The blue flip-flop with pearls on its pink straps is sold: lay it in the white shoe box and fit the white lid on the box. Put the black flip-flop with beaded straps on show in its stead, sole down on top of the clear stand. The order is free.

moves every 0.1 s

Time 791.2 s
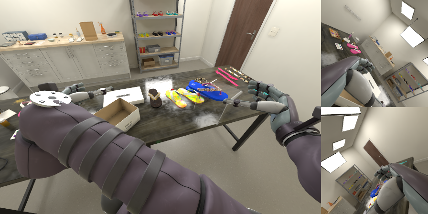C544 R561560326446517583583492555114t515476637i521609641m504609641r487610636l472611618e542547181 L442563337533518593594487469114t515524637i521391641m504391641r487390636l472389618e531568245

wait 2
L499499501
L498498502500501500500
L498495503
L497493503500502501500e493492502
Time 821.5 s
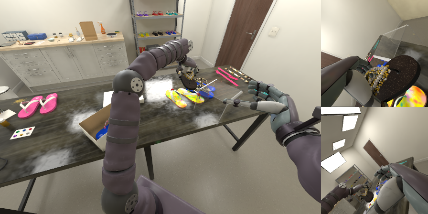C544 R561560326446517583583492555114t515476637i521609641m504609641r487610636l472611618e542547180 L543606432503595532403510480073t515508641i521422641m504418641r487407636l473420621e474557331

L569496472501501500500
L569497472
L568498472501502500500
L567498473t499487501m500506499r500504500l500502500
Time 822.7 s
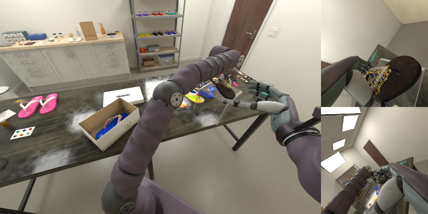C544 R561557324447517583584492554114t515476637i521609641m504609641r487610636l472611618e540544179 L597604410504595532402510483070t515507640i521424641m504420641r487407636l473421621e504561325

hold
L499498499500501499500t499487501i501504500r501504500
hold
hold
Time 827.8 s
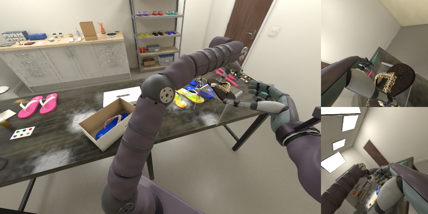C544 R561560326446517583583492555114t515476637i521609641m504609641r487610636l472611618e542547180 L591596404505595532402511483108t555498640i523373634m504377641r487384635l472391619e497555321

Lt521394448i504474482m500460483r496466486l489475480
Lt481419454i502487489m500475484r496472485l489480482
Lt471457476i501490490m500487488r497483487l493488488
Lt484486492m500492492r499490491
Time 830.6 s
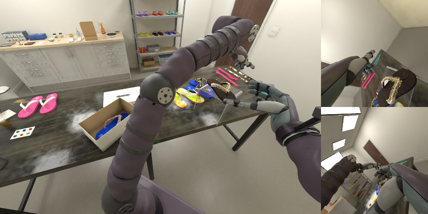C544 R561560326446517583583492555114t515476637i521609641m504609641r487610636l472611618e542547180 L588576399505594533402511483000t561382583i521402640m504398642r488401636l472392620e497553317

Lm500505498
hold
hold
hold
hold
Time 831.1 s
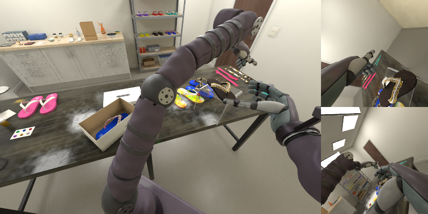C544 R561560326446517583583492555114t515476637i521609641m504609641r487610636l472611618e542547180 L587573398505595532402511483000t561382583i521402640m504403640r488401636l472392620e497553317

L497500500500499500500
L494503505499497500500
L488507512498495501500
L480513521497492501500
L472519529496489501500
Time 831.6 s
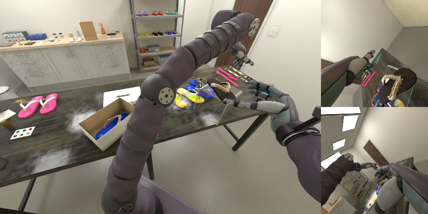C544 R561560326446517583583492555114t515476637i521609641m504609641r487610636l472611618e542547181 L585575401503595531403510478000t561382583i521402640m504403640r488401636l472392620e497553318

L463524537495486501500e485504515
L455529543494484501500e481506519
L445534549494481501500e477507522
L437539552493479501500e474508522
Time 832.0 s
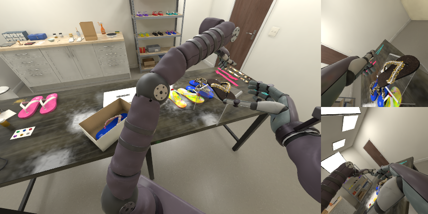C543 R562556326447517583584492554114t515476637i521609641m504609641r487610636l472611618e541544181 L573580413497597525407507463000t561382583i521402640m504403640r488401636l472392620e493551324

L429542554493476500500e470509523
L421545554492474500500e466510524
L413548553492472500500e463511523
L406551551492471500500e460512522
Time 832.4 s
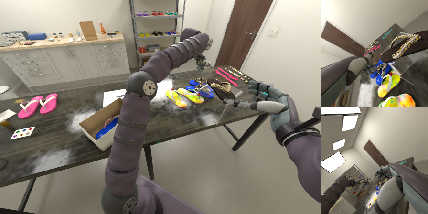C544 R561560326446517583583492555114t515476637i521609641m504609641r487610636l472611618e542547180 L549598429491598515421502439000t561382583i521402640m504403640r488401636l472392620e482558330

L400552547493471500500e457513520
L395553542493470500500e454513518
L392552536494470500500e453513515
L390551529495470500500e452512512
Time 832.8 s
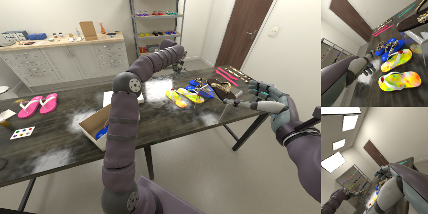C544 R561560326446517583583492555114t515476637i521609641m504609641r487610636l472611618e542547180 L517614443488599503444496417000t561382583i521402640m504403640r488401636l472392620e469562336

L390550522495470500500e451512508
L391549515496471500500e451511505
L394546509497472499500e452510502
L397543503497473499500e454509498
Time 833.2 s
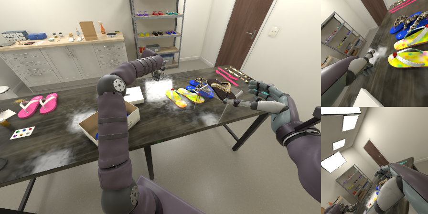C544 R561560326446517583583492555114t515476637i521609641m504609641r487610636l472611618e542547180 L483630449489599495473492404000t561382583i521402640m504403640r488401636l472392620e454565338

L402539498498475499500e456508495
L408536493498476500500e459508493
L415533490499478500500e462507492
L423529487499480500500e465506490
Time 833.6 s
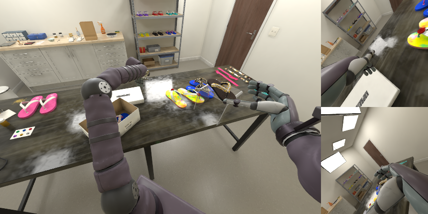C544 R561560326446517583583492555114t515476637i521609641m504609641r487610636l472611618e542547180 L454642448492599490499490401000t561382583i521402640m504403640r488401636l472392620e441568337

L431525485500482500500e469504489
L439521484500484500500e473503489
L448518485500487500500e477503490
L457514486500489499500e480502491
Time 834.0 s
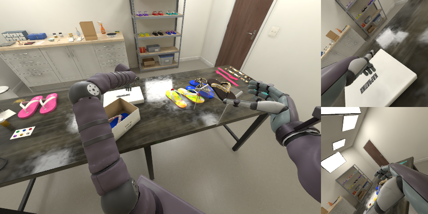C544 R561560326446517583583492555114t515476637i521609641m504609641r487610636l472611618e542547180 L434650443494599488517489402000t561382583i521402640m504403640r488401636l472392620e432569333

L466511488500491499500e484502492
L475508490500493500500e489501494
L484504493e493501496
hold
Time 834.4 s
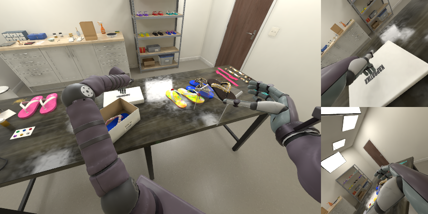C544 R561560326446517583583492555114t515476637i521609641m504609641r487610636l472611618e543547180 L425653440496599488525489404000t561382583i521402640m504403640r488401636l472392620e428570331

hold
hold
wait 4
L502499498
hold
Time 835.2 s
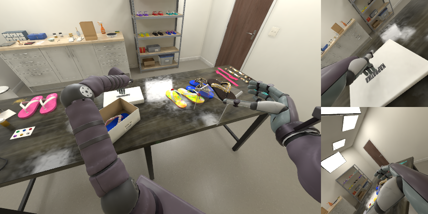C544 R561560326446517583583492555114t515476637i521609641m504609641r487610636l472611618e543547180 L424654440496599488526489404000t561382583i521402640m504403640r488401636l472392620e427570331

hold
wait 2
L501501499
L500504498
L500507498
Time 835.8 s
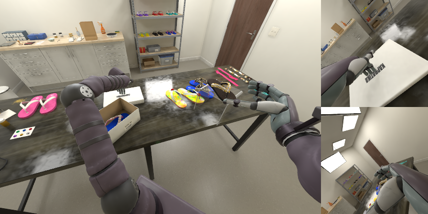C544 R561560326446517583583492555114t515476637i521609641m504609641r487610636l472611618e543547180 L424654440496599488526489404000t561382583i521402640m504403640r488401636l472392620e427570331

L500508498
L500508498
L501508498
L501508498
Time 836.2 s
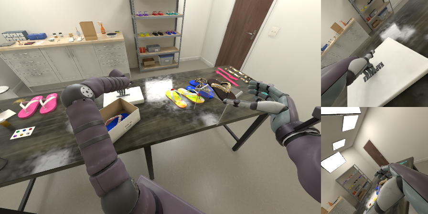C544 R561560326446517583583492555114t515476637i521609641m504609641r487610636l472611618e543547180 L424657439496599488526489404000t561382583i521402640m504403640r488401636l472392620e427570331

L500508497
L500509497
L501511497i500500501
L505512498
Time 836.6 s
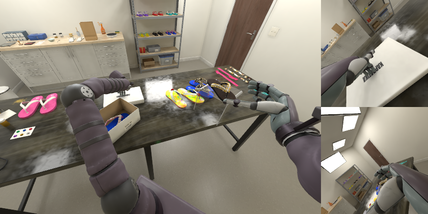C544 R561560326446517583583492555114t515476637i521609641m504609641r487610636l472611618e542547181 L424658440496599490526491404000t561382583i521403640m504403640r488401636l472392620e427570332

L510512500i500499502
L517512502i501498502
L524512504i504497502
L533513507i508496501
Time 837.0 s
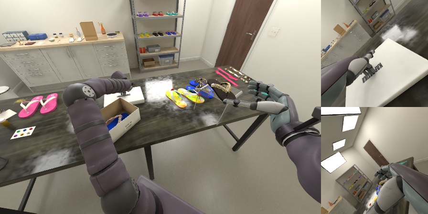C544 R561560326446517583583492555114t515476637i521609641m504609641r487610636l472611618e543547181 L426658441495599491527493404000t561382583i517404641m504403640r488401636l472392620e428570333

L538514508i509496500
R501500501 L542514509i509497499
L544514509i509501499
L545514510i508505500
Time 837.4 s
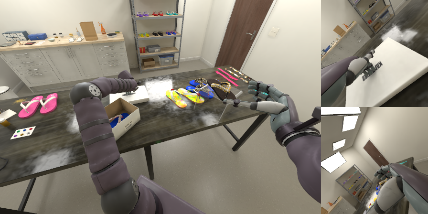C544 R561560326446517583583492555114t515476637i521609641m504609641r487610636l472611618e543547181 L437659445495600492527494404000t561382583i522398639m504403640r488401636l472392620e433571336

L545514510i506510502
L546514509i503511503m501498501
L546515509i501508504m501496501
L545515508i499507504m501495501
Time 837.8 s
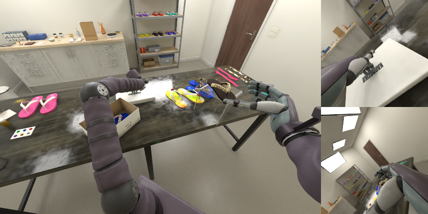C544 R561560326446517583583492555114t515476637i521609641m504609641r487610636l472611618e543547181 L449659449495600493527494404000t561382583i522405640m504402641r488401636l472392620e438573341

L544516506i498506503m500497501
L541517500i501501502m499501500
L539517494i505496501m499503499
L534516487i509492500m500504499
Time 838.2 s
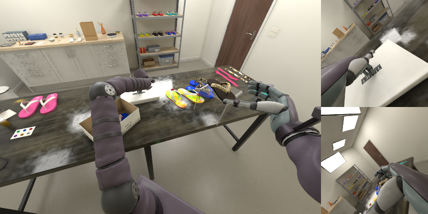C544 R561560326446517583583492555114t515476637i521609641m504609641r487610636l472611618e543547181 L460658451494600493528495404000t561382583i516405641m504401641r488401636l472392620e443575343

L529515483i509491499
L525514481494502498500i509496499m500501500
L520513482i508507500
L515512485i507511501m500505501
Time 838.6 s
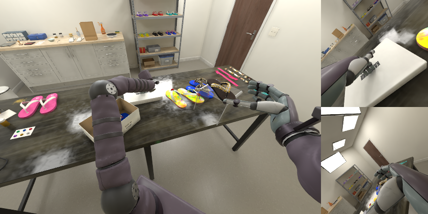C544 R561560326446517583583492555114t515476637i521609641m504609641r487610636l472611618e542547181 L467659447495600493527495404000t561382583i522392638m503399639r488401636l472392620e445572342

Li505511501m502509502
Li505509501m502511503
Lm503511503
Li504506500m502510503
